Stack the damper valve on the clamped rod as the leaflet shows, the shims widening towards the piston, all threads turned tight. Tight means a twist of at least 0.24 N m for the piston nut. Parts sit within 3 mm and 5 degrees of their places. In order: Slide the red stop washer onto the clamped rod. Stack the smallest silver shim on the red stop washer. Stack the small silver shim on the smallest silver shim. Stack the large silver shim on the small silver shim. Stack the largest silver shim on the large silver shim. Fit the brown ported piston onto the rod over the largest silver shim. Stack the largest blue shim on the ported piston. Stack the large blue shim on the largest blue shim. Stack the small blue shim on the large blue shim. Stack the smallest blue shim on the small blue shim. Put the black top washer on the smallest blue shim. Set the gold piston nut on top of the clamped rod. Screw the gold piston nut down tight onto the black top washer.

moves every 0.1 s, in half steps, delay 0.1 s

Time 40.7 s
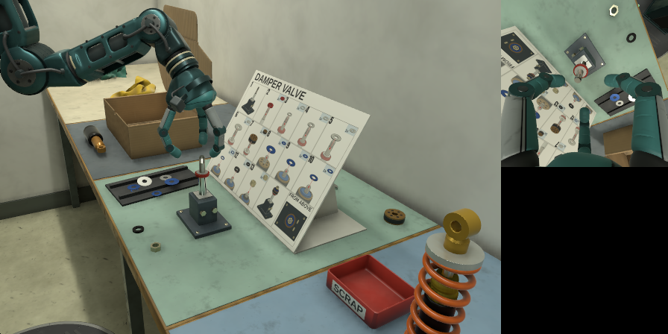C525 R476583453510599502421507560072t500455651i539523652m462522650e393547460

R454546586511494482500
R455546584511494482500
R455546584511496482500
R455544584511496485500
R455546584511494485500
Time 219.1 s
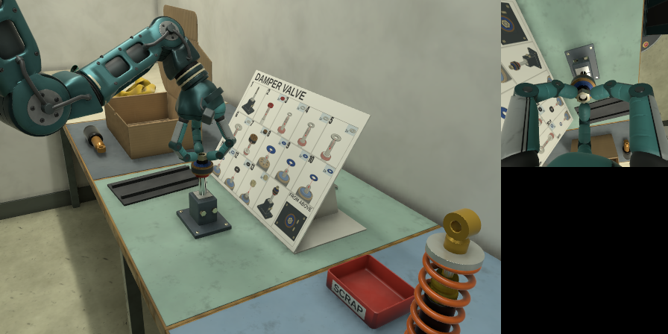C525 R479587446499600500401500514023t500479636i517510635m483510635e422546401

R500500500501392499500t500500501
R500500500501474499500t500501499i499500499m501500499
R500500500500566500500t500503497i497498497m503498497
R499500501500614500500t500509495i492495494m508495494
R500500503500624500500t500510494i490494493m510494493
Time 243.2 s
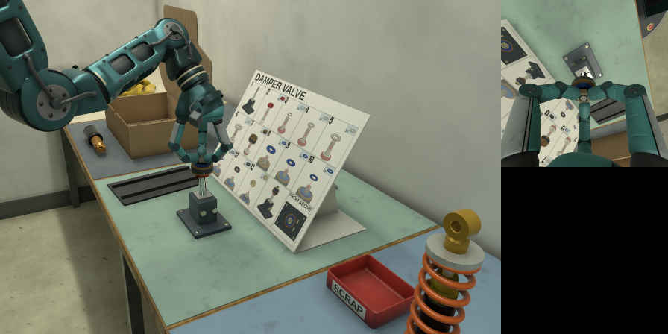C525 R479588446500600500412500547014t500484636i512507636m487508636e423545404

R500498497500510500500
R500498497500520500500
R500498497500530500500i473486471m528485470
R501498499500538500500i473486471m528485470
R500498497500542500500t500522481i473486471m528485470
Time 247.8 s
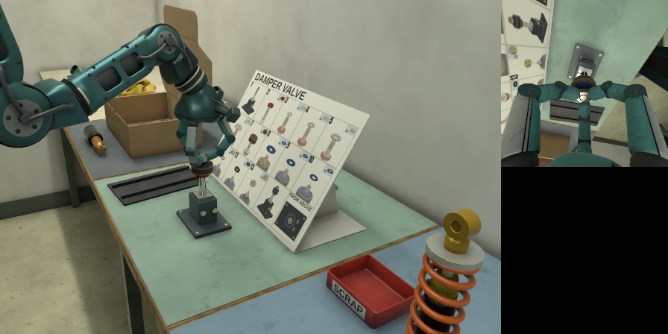C525 R479588446500600500404500470014t500483635i513507636m488507636e418548395

R500500500500536500500
R501500499500542500500
R501500499500542500500
R501500499500528500500
R501500499500514500500
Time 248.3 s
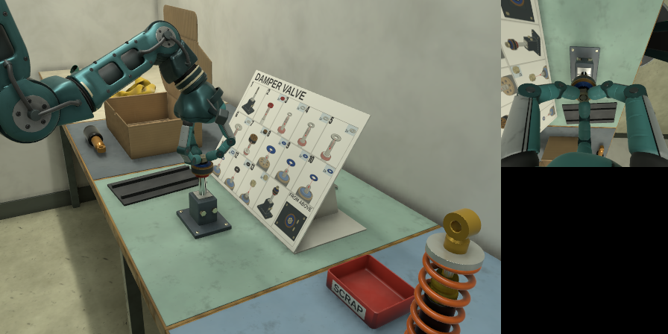C525 R479588447501600500400501499015t500483636i513508637m487507636e419547397

hold
hold
Rt500512492i482490486m517491487
Rt500499500i499500500m501500500
Ri501500500m499500500
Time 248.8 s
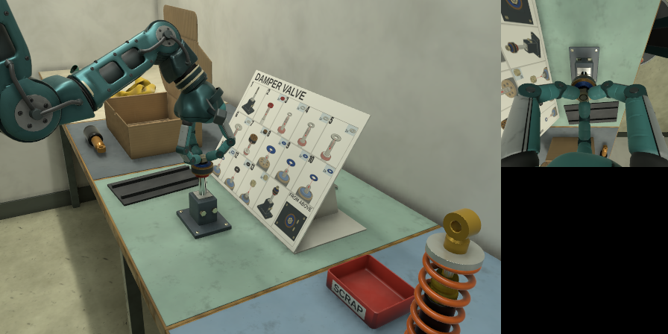C525 R479588447501600500400501500015t500483636i513508637m487507637e419547398

Rt500498500m499501500
Rt500498500i502501500m498501500
Rt500497500i503502500m498501500
Rt500496500i505503500m496503500
Rt500498500m496502499
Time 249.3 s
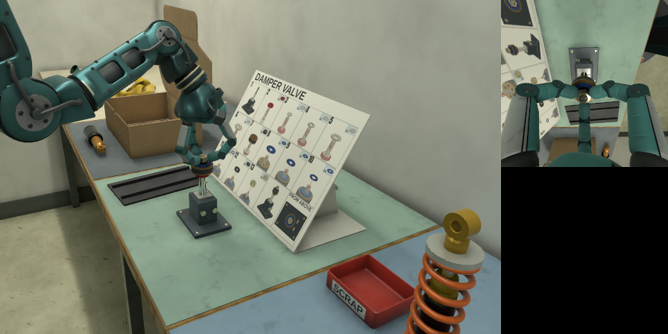C525 R479588446501600500400501502021t500480636i516509637m484509637e419547398

Ri502501499
Rt500501500m499500499
hold
hold
R500500500500480500500
R500500500500462500500t500503500i498499500m502499500
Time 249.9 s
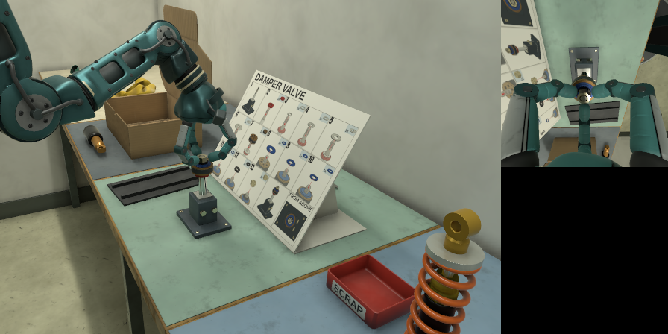C525 R479588446501600500400501501026t500479636i518510636m481511636e419547398

R499500499500470500500t500505500i496498500m504498500
hold
Rt500504500i496498500m504498500
Rt500499499i496498500m504498500
Rt500498499i496498500m504498500
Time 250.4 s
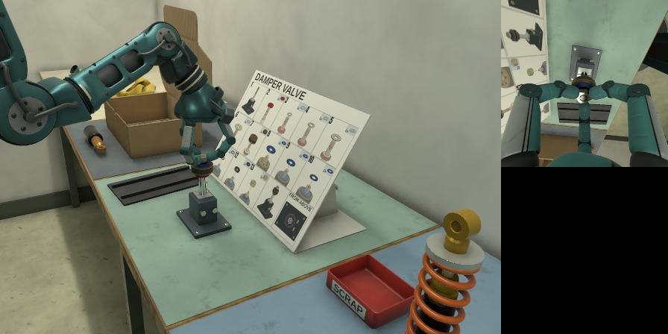C525 R479588446501600500401501484017t500483637i514508636m485509636e418547396

Rt500504498i495497497m505497497
Rt500514492i484491487m515491487
Rt500522484i476486474m524486475
Rt500523481i474485470m526485471
Rt500522482i474485471
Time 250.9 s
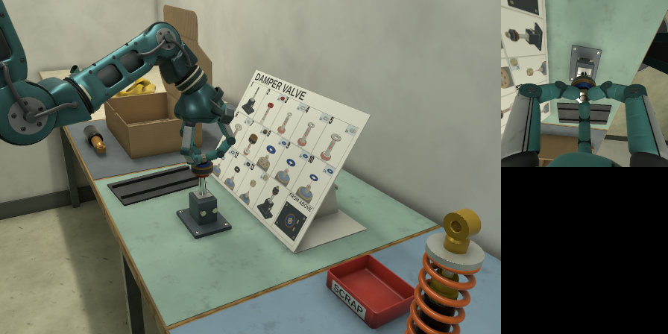C525 R479588446500600500401500484014t500484636i512507636m487508636e418547396

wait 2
R500500500500508500500
R500500500500516500500
R500500500500528500500
R500500500500536500500
R500500500500542500500
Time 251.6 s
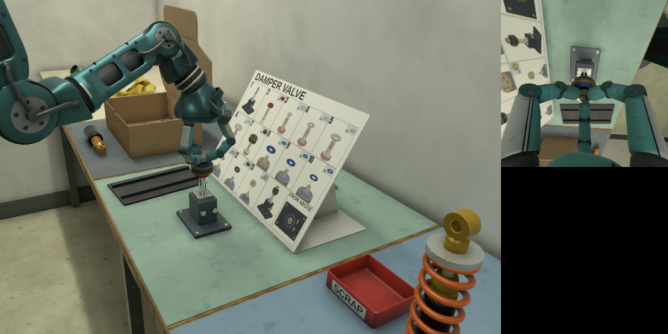C525 R479588446501600500400501493014t500484636i513507636m487508636e419547397

R500500500500542500500
R500500500500528500500t500523480i472485470m527485472
hold
hold
R501502499t500519485i477488479m522488480
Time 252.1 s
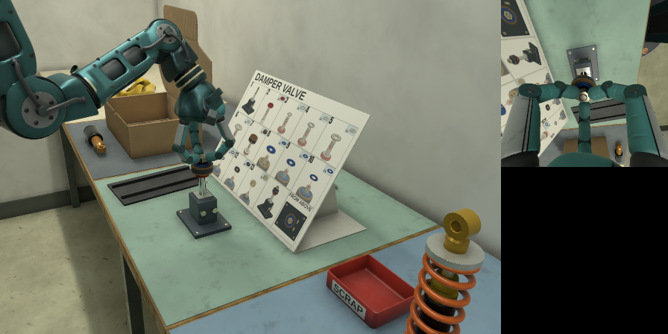C525 R479588446501600500401501516015t500483637i513507637m486508636e420546400

R501502499500506500500t500507495i491495494m509495494
Rt500499500i500500501m500500501
Rt500498500i501501500m499501500
R501502499t500498500i502501500m498501500
Rt500497500i502501500m498501500
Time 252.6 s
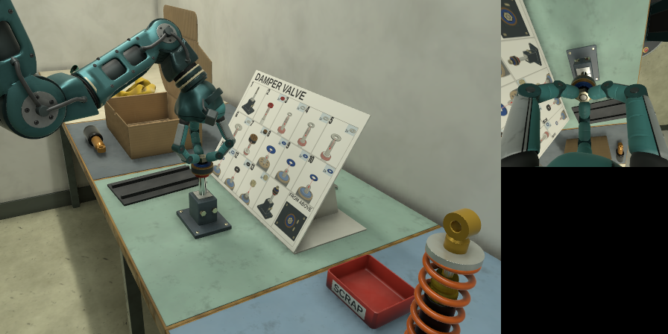C525 R479588446501600500402501518017t500481637i514508637m486508637e421546400

Rt500495500i506503500m495503500
Ri506504500m494504500
Rt500498499i505503499m495503499
Rm498501500
R500496500t500499499m499501500
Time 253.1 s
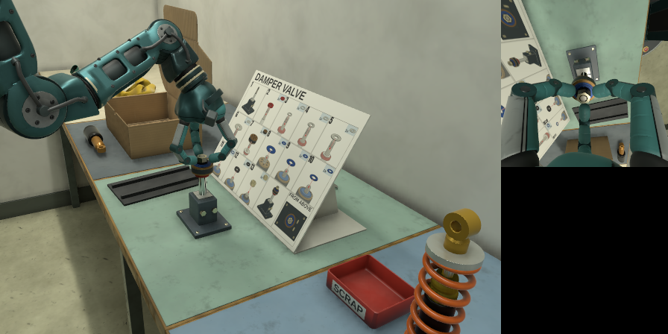C525 R479588446501600500402501519030t500476637i520511637m480512636e421546400

R500478500t500494500i506503500m495503500
R497458497t500493500i506504500m494503500
R481440485
R463438469
R443456449
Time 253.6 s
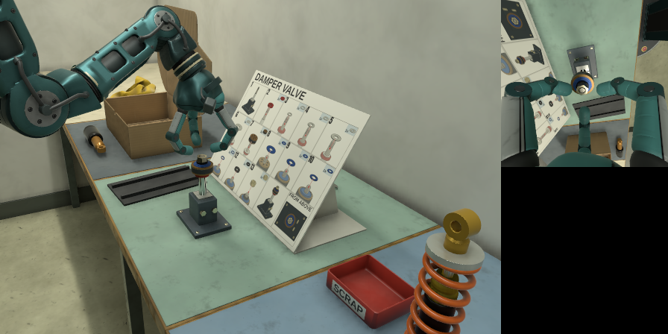C525 R478581445501600500402501519043t500470636i526515636m474515636e421546400

R429482437
R430496439
R444498451
R459498464
R473500476
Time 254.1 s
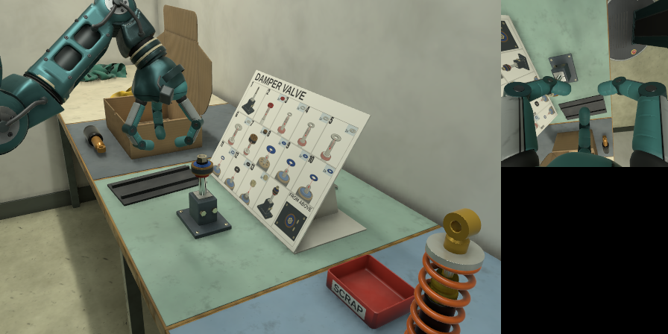C525 R462575431501600500402501519045t500469636i527515636m473515636e410549388

R486500488
hold
hold
hold
hold
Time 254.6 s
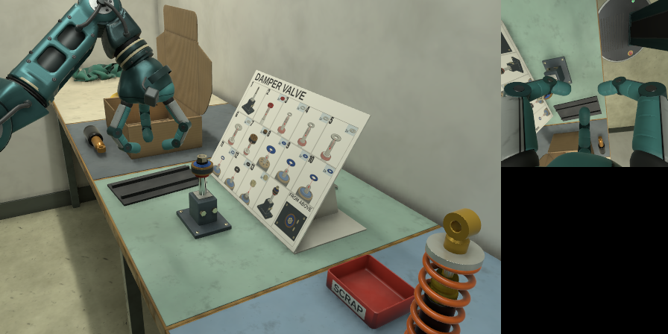C525 R458574428501600500402501519045t500469636i527515636m473515636e408549384

hold
hold
hold
hold
hold
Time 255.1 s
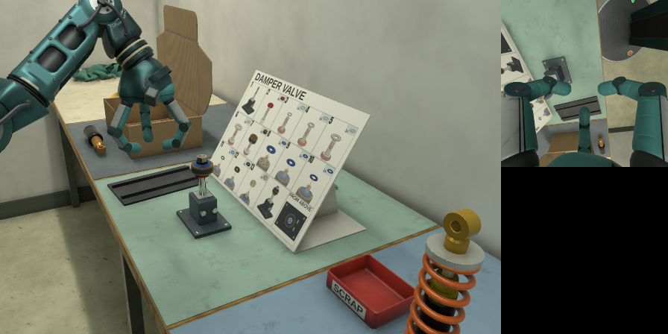C525 R458574428501600500402501519045t500469636i527515636m473515636e408549384

done
